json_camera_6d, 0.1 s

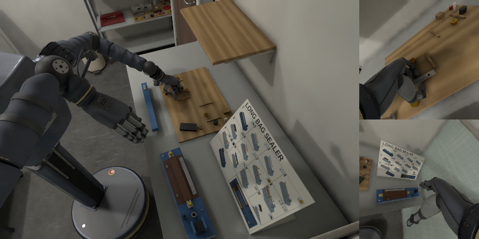R -153 22 614, 8 59 80, 95 20 -24, 96, tips 15 -12 123, 21 106 124, 4 106 125, -13 107 122, -28 104 102. L -32 -148 1263, 10 67 74, -97 23 -7, 15, tips 17 -26 106, 17 -68 108, 6 -44 74, -10 -40 66, -21 -39 60. Camera 931, -8 -59 -80
{"right": {"position": [-0.153, 0.022, 0.614], "rotation": [0.299, -0.781, 0.549, 0.951, 0.196, -0.239], "gripper": 0.096, "thumb": [0.015, -0.012, 0.123], "index": [0.021, 0.106, 0.124], "middle": [0.004, 0.106, 0.125], "ring": [-0.013, 0.107, 0.122], "little": [-0.028, 0.104, 0.102]}, "left": {"position": [-0.032, -0.148, 1.263], "rotation": [0.217, 0.710, -0.670, -0.971, 0.228, -0.073], "gripper": 0.015, "thumb": [0.017, -0.026, 0.106], "index": [0.017, -0.068, 0.108], "middle": [0.006, -0.044, 0.074], "ring": [-0.010, -0.040, 0.066], "little": [-0.021, -0.039, 0.060]}}

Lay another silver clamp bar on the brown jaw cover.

{"right": {"position": [-0.152, 0.022, 0.614], "rotation": [0.299, -0.781, 0.549, 0.951, 0.196, -0.239], "gripper": 0.096, "thumb": [0.015, -0.012, 0.123], "index": [0.021, 0.106, 0.124], "middle": [0.004, 0.106, 0.125], "ring": [-0.013, 0.107, 0.122], "little": [-0.028, 0.104, 0.102]}, "left": {"position": [-0.032, -0.148, 1.263], "rotation": [0.217, 0.709, -0.670, -0.971, 0.228, -0.073], "gripper": 0.008, "thumb": [0.018, -0.031, 0.106], "index": [0.018, -0.063, 0.108], "middle": [0.006, -0.044, 0.074], "ring": [-0.010, -0.040, 0.066], "little": [-0.021, -0.039, 0.060]}}
